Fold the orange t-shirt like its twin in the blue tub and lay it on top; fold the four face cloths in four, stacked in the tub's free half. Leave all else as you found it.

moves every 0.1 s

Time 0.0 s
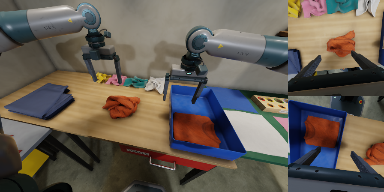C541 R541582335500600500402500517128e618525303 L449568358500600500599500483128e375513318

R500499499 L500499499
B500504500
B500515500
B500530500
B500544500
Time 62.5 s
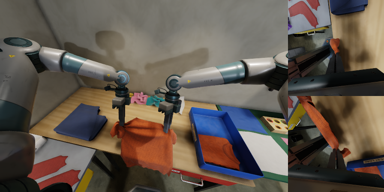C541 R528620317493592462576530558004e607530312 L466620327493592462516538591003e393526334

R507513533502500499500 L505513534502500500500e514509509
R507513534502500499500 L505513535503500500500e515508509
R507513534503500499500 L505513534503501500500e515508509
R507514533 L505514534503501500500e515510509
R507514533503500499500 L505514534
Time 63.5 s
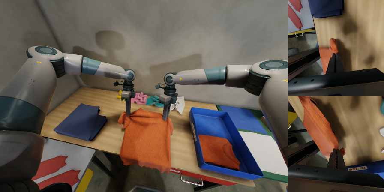C541 R532632343494594467574527561004e601539316 L471631354494594467516534593003e404535340

R507519532504495500500 L505519533504500500500
R506520532504495500500 L504520533504501500500e519515508
R506520532504495500500 L504520533504501499500e519516508
R506521532504495500500 L504521532504501500500e521516508
R507521532504495501500 L505522532504501500500e520518507
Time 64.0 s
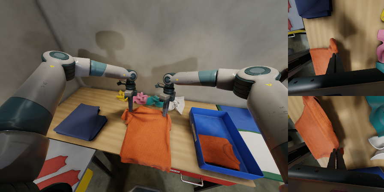C541 R535639357495595471570524567004e596546319 L473639368495596471516530594003e410540343

R506522531504494501500 L505522531504501500500e521519507
R507522530505494501500 L505522531504501500500
R506522529505495500500 L504522530504501500500
R505522527505495500500 L504522528504500500500
R506523527504493500500 L503523527504500500500
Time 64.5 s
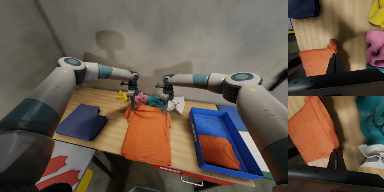C541 R537648369495597475565522573004e590553321 L475647380496597475516526595003e418547345

R505524526503490501500 L504525527504500500500
R506526527503489502500 L503527527
R506528526503488502500 L504528527503501500500
R507528525503488502500 L503528525
R506526522503488501500 L503526522503501500500
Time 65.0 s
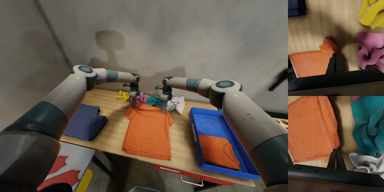C541 R539658380495597477552522582004e581562323 L477657391497597477517523596003e426556347

R505521517503488501500 L501521517
R503515511503489501500 L500515513
R503509506502492501500 L499510507
hold
L499502500
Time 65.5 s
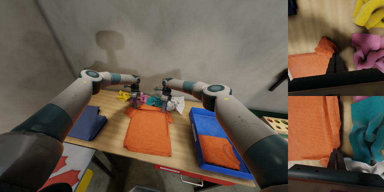C541 R540663384496598479542521588004e576568324 L478662395497598479517521596003e432562347

R501501498
hold
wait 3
R501502498500499499510 L499501499501500500510
R501503499501499499521 L499503500501500500522
R500504500 L500504501
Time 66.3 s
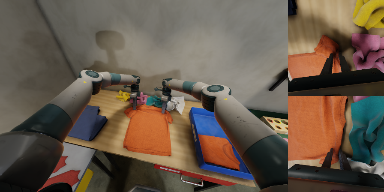C541 R540663384496598479542520588025e575568324 L478663395497598480517521596025e431562347

R501504502500500500500 L501504502500500500503
R501501503 L501500504
R502496505500500500505 L501496506
R501490506 L501490507
R501484506 L500484506501501501500
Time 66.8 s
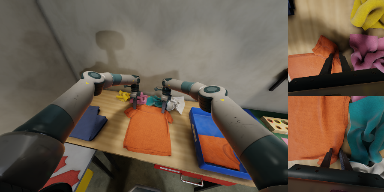C541 R541663386497598479542520589030e572570324 L478663398497598479517521596028e434564347

R501477505504498500500 L497476505505501500500
R500470502508495500500 L495469503508500499503
R499464499511493499500 L491464501511500498500e467463499
R496459496512493499503 L489460498511500498500
R494459489510495499500 L486462494509504498500
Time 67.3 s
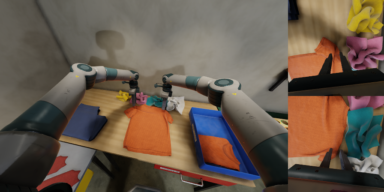C541 R540653388499599489536511593033e581559324 L476652399498599490518511598031e425552347

R492461480507497500500 L483467489506507498504
R490463467504499500500e527463491 L479471484504510499500
R489464456503500500504 L476473480503511499503
R488466449502500500500 L474475476503512499500
R488469447502500500503 L475478475503512499500
